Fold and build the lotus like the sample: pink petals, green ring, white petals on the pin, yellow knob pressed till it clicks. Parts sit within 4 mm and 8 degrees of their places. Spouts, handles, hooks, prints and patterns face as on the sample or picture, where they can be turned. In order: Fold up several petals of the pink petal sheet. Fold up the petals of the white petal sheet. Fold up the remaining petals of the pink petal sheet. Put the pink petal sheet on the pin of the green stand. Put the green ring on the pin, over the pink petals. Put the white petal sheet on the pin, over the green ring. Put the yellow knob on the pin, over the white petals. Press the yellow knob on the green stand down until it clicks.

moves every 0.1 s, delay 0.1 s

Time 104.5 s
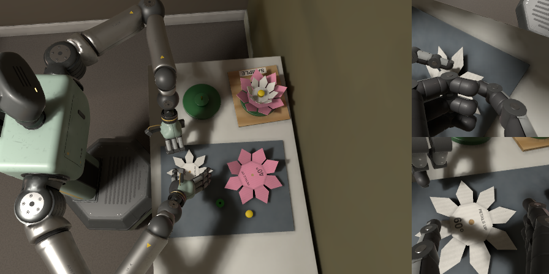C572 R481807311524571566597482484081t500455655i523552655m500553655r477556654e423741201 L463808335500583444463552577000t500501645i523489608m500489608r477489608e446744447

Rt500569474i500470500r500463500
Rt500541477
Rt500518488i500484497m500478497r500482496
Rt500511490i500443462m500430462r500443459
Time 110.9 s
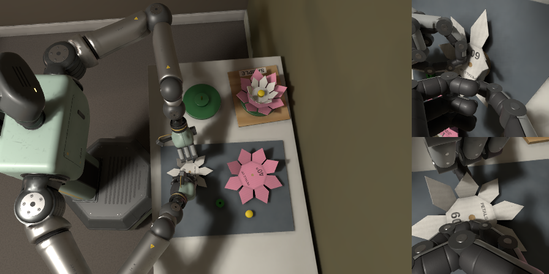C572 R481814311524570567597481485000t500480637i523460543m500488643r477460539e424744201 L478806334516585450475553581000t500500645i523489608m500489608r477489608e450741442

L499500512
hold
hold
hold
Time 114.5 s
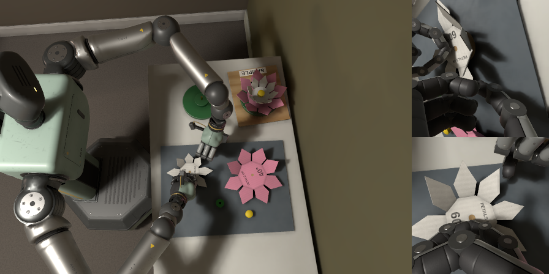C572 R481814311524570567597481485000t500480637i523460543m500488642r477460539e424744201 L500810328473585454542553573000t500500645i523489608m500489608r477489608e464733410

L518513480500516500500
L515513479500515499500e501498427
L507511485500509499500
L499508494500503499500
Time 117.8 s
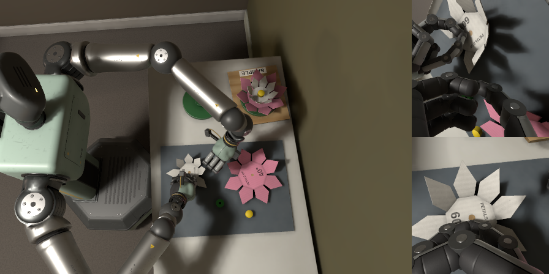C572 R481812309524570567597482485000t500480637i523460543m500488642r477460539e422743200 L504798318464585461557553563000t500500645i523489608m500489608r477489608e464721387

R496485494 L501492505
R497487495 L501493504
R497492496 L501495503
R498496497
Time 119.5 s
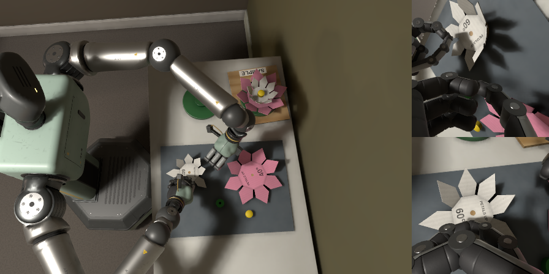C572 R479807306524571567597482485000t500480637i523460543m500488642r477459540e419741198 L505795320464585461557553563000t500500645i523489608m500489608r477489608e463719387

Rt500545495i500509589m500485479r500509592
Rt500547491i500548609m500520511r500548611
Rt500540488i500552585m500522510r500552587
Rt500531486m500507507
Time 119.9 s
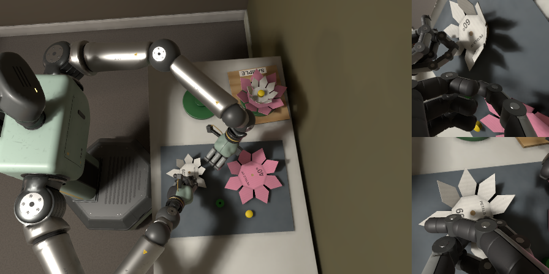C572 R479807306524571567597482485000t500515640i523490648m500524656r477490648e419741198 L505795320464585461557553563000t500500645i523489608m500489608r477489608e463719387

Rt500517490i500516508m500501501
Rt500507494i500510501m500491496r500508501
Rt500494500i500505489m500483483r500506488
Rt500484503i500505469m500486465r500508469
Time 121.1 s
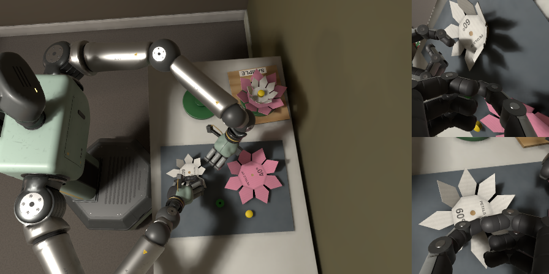C572 R479807306524571567597482485002t500496643i523511609m500516609r477511608e419741198 L505795320464585461557553563000t500498645i523490613m500490614r477490614e463719387

Rt500502501m500497499 Lt500470491i500504541m500501541r500505540
Rt500502501 Lt500464484i500496536m500499536r500496536
Rm500498500 Li500500519m500499524r500500519
Rt500501501 Lt500467481m500504508r500502506
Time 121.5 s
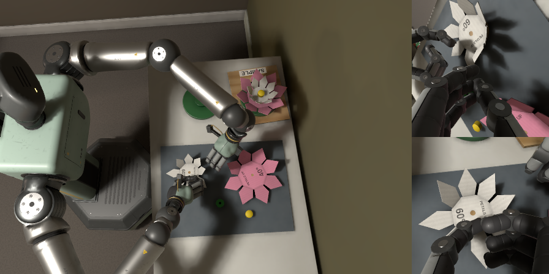C572 R479807306524571567597482485000t500498644i523511609m500513609r477511608e419741198 L505795320464585461557553563000t500481644i523488655m500471657r477488655e463719387

Rt500501501 Lt500482488m500512499
Rm500499500 Lt500488491i500527489m500541488r500531487
Rt500501500 Lt500497493i500561434m500579433r500563428
Rt500502500m500499500 Lt500509494i500541382m500561379r500538377
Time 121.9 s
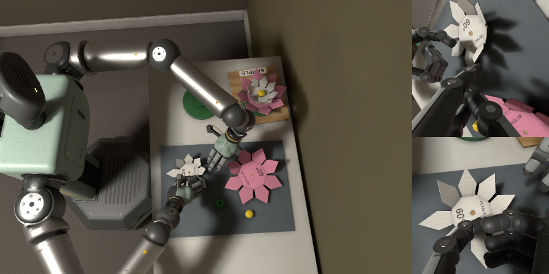C572 R479807306524571567597482485000t500499645i523511609m500512609r477511608e419741198 L505795320464585461557553563000t500485646i523517643m500478656r477519642e463719387

Rt500501500 Lt500511489i500494380m500529367r500489378
Lt500505488i500465419r500456421
Lt500500492i500468470m500515371
Lt500498494m500507374
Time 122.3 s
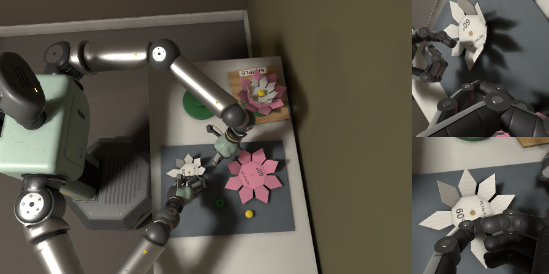C572 R479807306524571567597482485000t500500645i523511609m500512609r477511608e419741198 L505795320464585461557553563000t500511641i523539544m500503647r477540539e463719387

Lt500493494m500503376
L498500501500499500500t500492495m500500377
R498499501500499499500 L496500501501497501500t500488494m500497378
R497499501499497498500 L494499501502494502500t500489496m500494379
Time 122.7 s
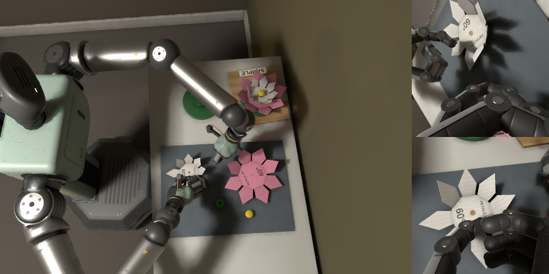C572 R479807306523570567597481486000t500500645i523511609m500512609r477511608e419741198 L504795320465585461554553565000t500518638i523539544m500509643r477540539e463719387

R495500502499495498500 L491499501504488504500t500487496
R493500502499493497500 L488499501506482506500t500484495e501503520
R491500502498490495500 L484499501507477508500t500483497e501506525
R489499502497488494500 L481498500508472510500t500484498e501511527
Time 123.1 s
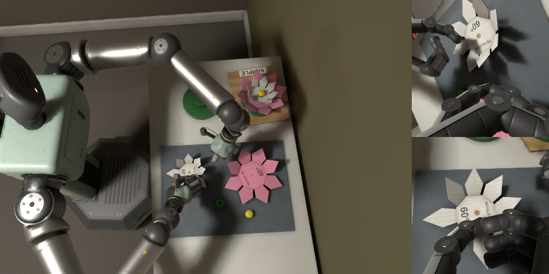C572 R476807307519571568597475499000t500500645i523511609m500512609r477511608e419741198 L499795319468585459528550582000t500519637i523539544m500510643r477540539e464721396

R487500502497485493500 L480498500508470511500e500510526
R485501502497483493500 L480499500509469512500e499509524
R484500502497483492500 L480499500508470512500e499512521
R484500502497483492500 L481500500508470512500e499515519
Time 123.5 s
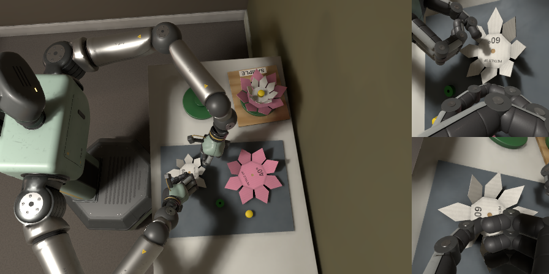C572 R470807307510572569591465523000t500500645i523511609m500512609r477511608e419740198 L491795319472586456480540590000t500519637i523539544m500510642r477540539e463726408

R484500503497482492500 L483501500507470512500
R484501503497482492500 L485504500507470512500
R485500503497482492500 L488507501506471512500
R485500503496483492500 L491511501506471512500m500492380
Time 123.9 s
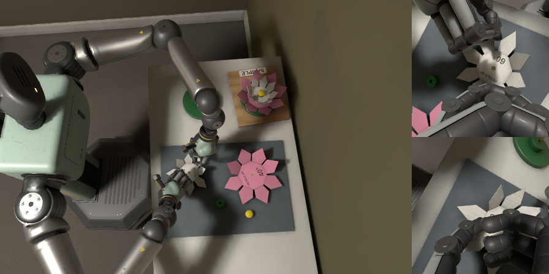C572 R463808308501574567576456548000t500500645i523511609m500512609r477511608e420739199 L486797319477586454437523574000t500519637i523539544m500510642r477540539e463733414

R486500503497485493500 L493514501506470512500
R488500502497486494500 L495516501505471512500
R490500501498489495500e506494504 L496514500504475511500e498513506
R492500502498492496500 L497511501503479509500e500511504
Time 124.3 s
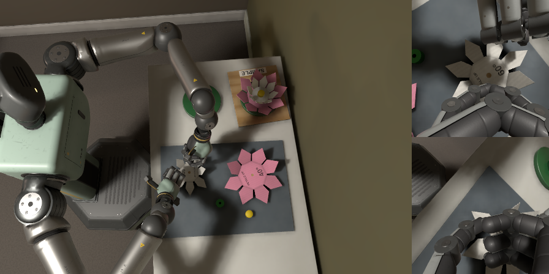C572 R459808308495577564562452562000t500500645i523511609m500512609r477511608e422737200 L484804319481586452411506544000t500519637i523539544m500510642r477540539e462741418

R494500502499494498500 L497507501503485506500e498510502
R496500501499496499500 L497505501502491504500e500505500
Le500502499
L499500500500499500500
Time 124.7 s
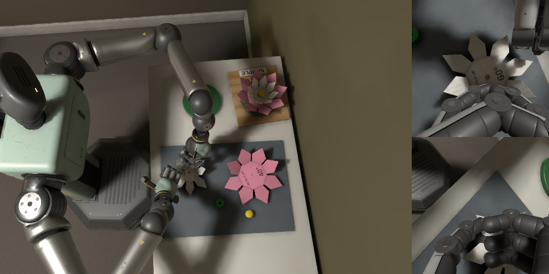C572 R457808309493578563558452566000t500500645i523511609m500512609r477511608e423736201 L484806319483586452406500534000t500519637i523539544m500510642r477540539e461744419

hold
hold
R499499501 L499499501
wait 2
R499499501 L500498501
hold
Lt500484498
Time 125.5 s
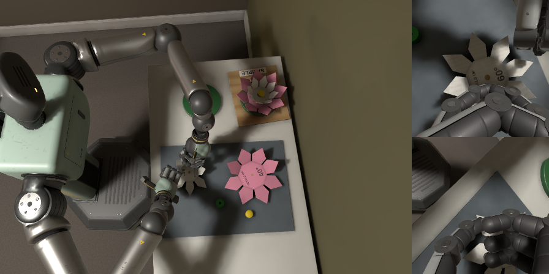C572 R457808309493578563558452566000t500500645i523511609m500512609r477511608e423736201 L484805319483586452406500533000t500519637i523539544m500510643r477540539e461744419

R499499501
hold
R498501501 L499501500
R497504500 L499503500
R497507499 L498506500
R498507499500500499500 L498509500t500486498
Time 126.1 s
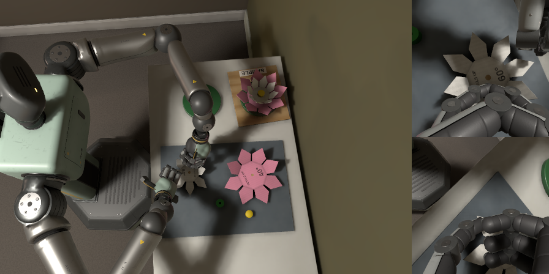C572 R457810309493578563558452566000t500500645i523511609m500512609r477511608e423737201 L484807318483586452406500533000t500519637i523539544m500510643r477540539e462744418

R498507500 L498512500
R497507500 L498514499
R497508499 L499512500
R497508499 L499509501
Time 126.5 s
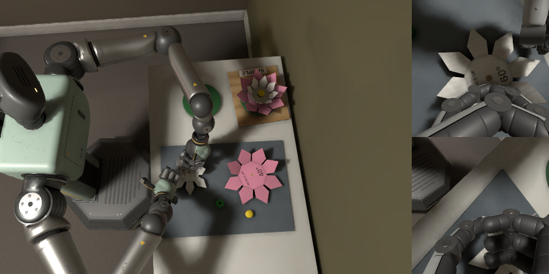C572 R456813308494578563558451566000t500500645i523511609m500512609r477511608e422739200 L484812318483586452406500534000t500519637i523539544m500510642r477540539e461748418

R498507501 L499505501
R500508503 L499504501
R502507505
R505503507 L498504501
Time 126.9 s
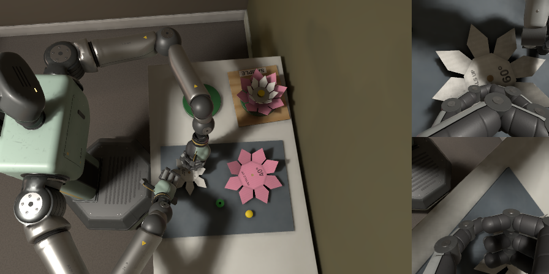C572 R456817309494578563558451566000t500500645i523511609m500512609r477511608e424741201 L484813318483586451406500533000t500520637i523539544m500511642r477540539e461748418

R506499509 L498504501
R506498510
R506494509
R506487505
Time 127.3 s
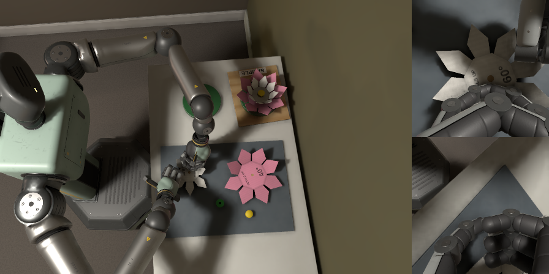C572 R458817312494578563558451566000t500500645i523511609m500512609r477511608e428740204 L484813318483586451406500533000t500520637i523539544m500511642r477540539e461748418

R509482502 L498504501500500500500
R513481501
R516484501
R519487501e509490506
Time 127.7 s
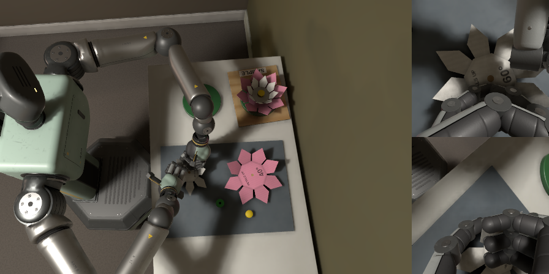C572 R463810313494578563558451566000t500500645i523511609m500512609r477511608e430737205 L484813318483586451406500533000t500520637i523539544m500511642r477540539e461748418

R520492501
R520496502
R516499502
R508500501
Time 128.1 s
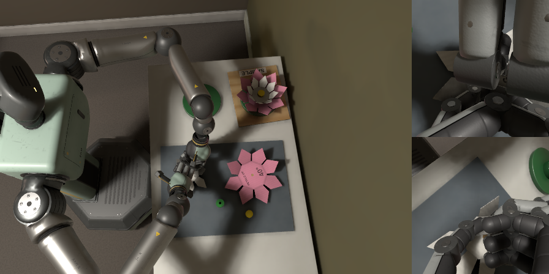C572 R473807314494578563558451566000t500500645i523511609m500512609r477511608e433735209 L484813318483585451406500533000t500520637i523539544m500511642r477540539e461748418

R491500500500499499500
R470499499500497498500
R462498493499495496500
R466497483498492494500
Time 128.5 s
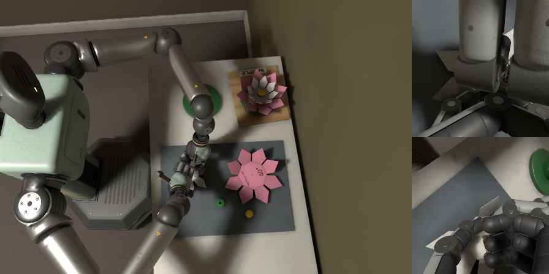C572 R463807312494578562553450568000t500500645i523511609m500512609r477511608e429736205 L484813318483585451406500533000t500520637i523539544m500511642r477540539e461748418

R480500474497490493500
R494505467497490492500e479495487
R506513465497490492500e484499491
R514521467497490492500e492502496
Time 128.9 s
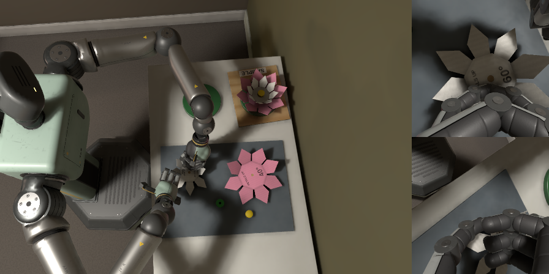C572 R459809301494581559539448576000t500500645i523511609m500512609r477511608e419735199 L484813318483586451406500533000t500520637i523539544m500511642r477540539e461748418

R513523477497492495500e501505500
R507515492498496497500
R502508504
R502503510
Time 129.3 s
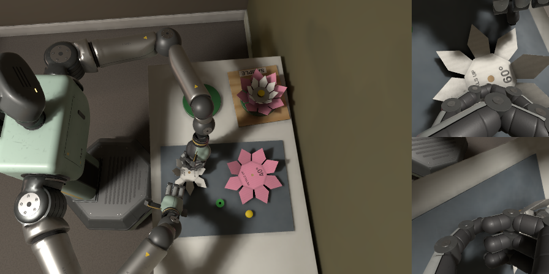C572 R464817293494583556528448581000t500500645i523511609m500512609r477511608e420736199 L484813318483586451406500533000t500520637i523539544m500511641r477540539e461748418

R503500512500500500500
R504498514
R504493513
R504486510
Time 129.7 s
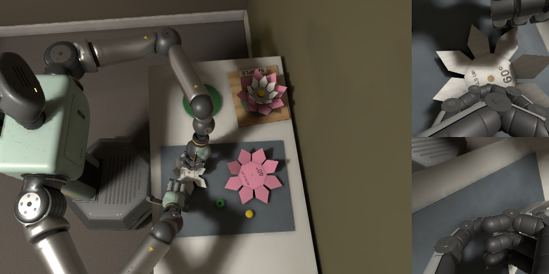C572 R465817298494583556528448581000t500500645i523511609m500512609r477511608e424736202 L484813318483586451406500533000t500520637i523539544m500511641r477540539e461748418

R505482509
R508482511
R511484513
R513487515
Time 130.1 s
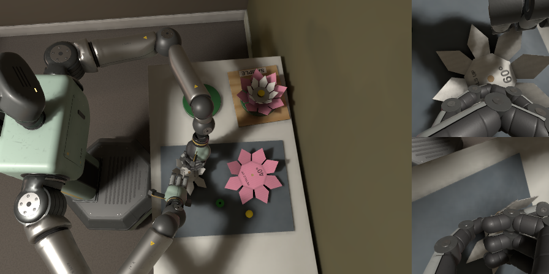C572 R468810302494583556528448581000t500500645i523511609m500512609r477511608e428734205 L484813318483586451406500533000t500520637i523539544m500511641r477540539e461748418

R513491516
R512496515
R509498512
R505499506
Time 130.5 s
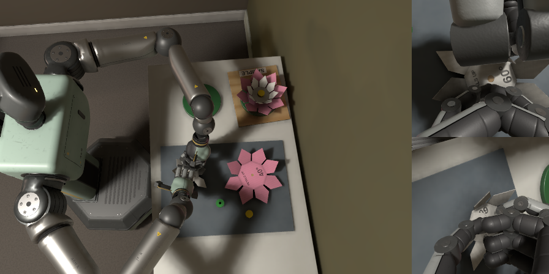C572 R474807308494583556528448581000t500500645i523511609m500512609r477511608e434732210 L484813318483586451406500533000t500520637i523539544m500511641r477540539e461748418

R496499496
R485500485e485498488
R478500478
R477500476
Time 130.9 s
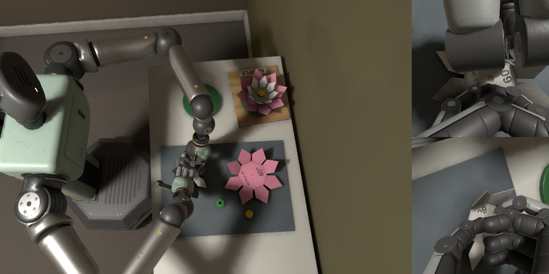C572 R470807304494583556528448581000t500500645i523511609m500512609r477511608e429732205 L484813318483585451406500533000t500520637i523539544m500511641r477540539e461748418

R483500482
R491500492
hold
hold
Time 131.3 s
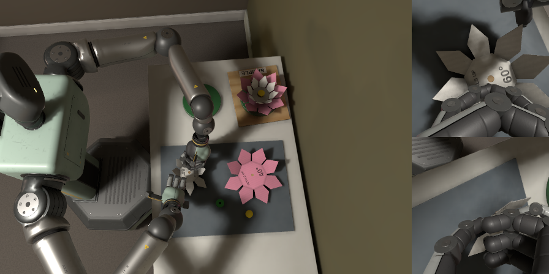C572 R465807299494583556528447580000t500500645i523511609m500512609r477511608e423733201 L484813318483586451406500533000t500520637i523539544m500511641r477540539e461748418

R500499501
hold
hold
R500499500
hold
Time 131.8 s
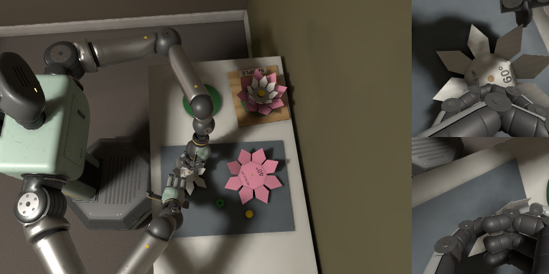C572 R465807299494583556528448581000t500500645i523511609m500512609r477511608e423733201 L484813318483586451406500533000t500520637i523539544m500511641r477540539e461748418

hold
hold
R508506485498500495500
R518514471497500489500
R528519471497500487500
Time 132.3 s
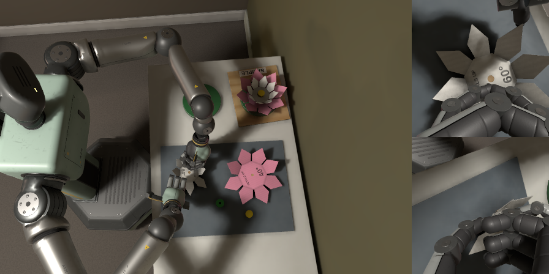C572 R468809294498584554525448581000t500500645i523511609m500512609r477511608e420734199 L484813318483585451406500533000t500520637i523539544m500511641r477540539e461748418

R531519480497500487500
R521516491
R508510501499501497500
R502504508e508497505
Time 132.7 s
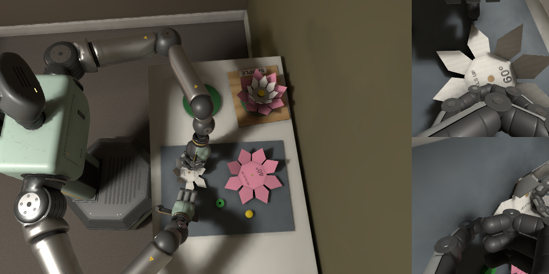C572 R479817287510585552518447583000t500500645i523511609m500512609r477511608e420737199 L484814318483586451406500533000t500520637i523539544m500511641r477540539e461748418

R501501512e510496505
R501499514e511499506
R501497514
R501489512
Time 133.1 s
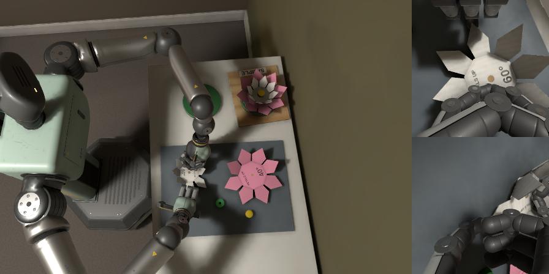C572 R480818292511585552518447583000t500500645i523511609m500512609r477511608e424736201 L484814318483586451406500533000t500520637i523539544m500511641r477540539e461748418

R500482512
R499481514
R498483517
R498485519
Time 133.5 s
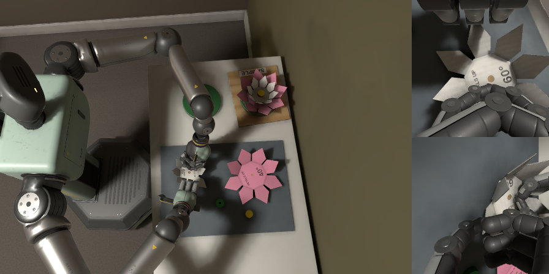C572 R480811297511585552518447583000t500500645i523511609m500512609r477511608e427733203 L484814318483586451406500533000t500520637i523539544m500511641r477540539e461748418

R498489520
R499493521
R499497520
R498500512
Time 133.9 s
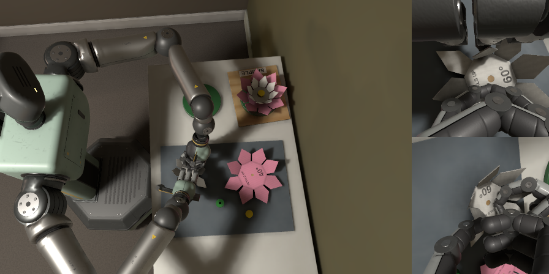C572 R479807306511585552518447583000t500500645i523511609m500512609r477511608e432732208 L484814318483586451406500533000t500520637i523539544m500511641r477540539e461748418

R499500502
R500499488501498500500
R501499475501495500500e485499488
R501500469502491500500e483499487
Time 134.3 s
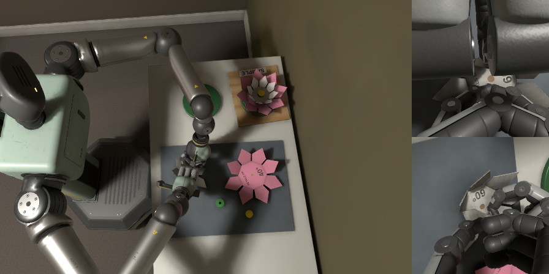C572 R480807302509585553515447583000t500500645i523511609m500512609r477511608e429732205 L484814318483585451406500533000t500520637i523539544m500511641r477540539e461748418

R503501470504486500500e487500490
R513505478504484500500
R522509486504484500500
R526511495504484500500 Lt500483498
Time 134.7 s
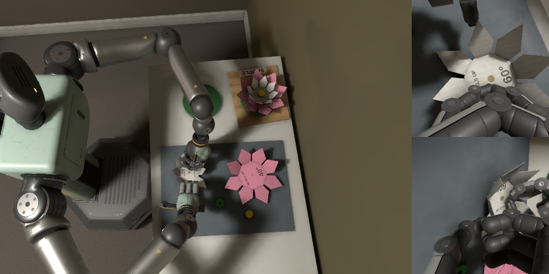C572 R485809292497581558497441581000t500500645i523511609m500512609r477511608e428732205 L484814318483586451406500533000t500520637i523539544m500511641r477540539e461748418

R527512500504483500500
R527513505504483500500
R525514508504485500500 Lt500484498
R515512508502491500500 Lt500485498
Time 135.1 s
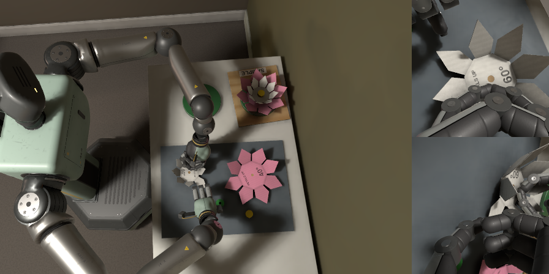C572 R495814293483577561480437575000t500500645i523511609m500512609r477511608e442733218 L484814318483586451406500533000t500521637i523539544m500511641r477540539e461748418

R503510507 Lt500482498
R495505507 Lt500485499
R494502509 Lt500482498
R494501512500500500500 Lt500485498
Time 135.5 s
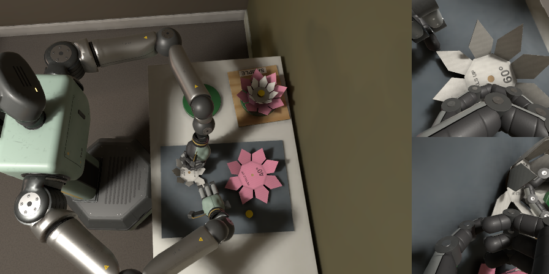C572 R496818296480577561476436573000t500501644i523511609m500512609r477511608e445734220 L484814318483586451406500533000t500521637i523539544m500512641r477540539e461748418

R493498514 Lt500482498
R493491512t500498501 Lt500484498
R493483509
R490480508 Lt500482498
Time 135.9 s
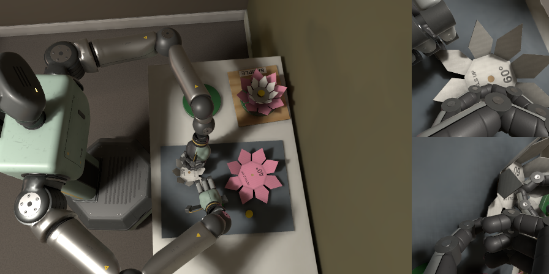C572 R494814301480577561476436573000t500500645i523511609m500512609r477511608e444734220 L484814318483585451406500533000t500521637i523539544m500512641r477540539e461748418

R487481511 Lt500484498
R485485513e497493497 Lt500482496
R486489513 Lt500481497
R485493514 Lt500484498
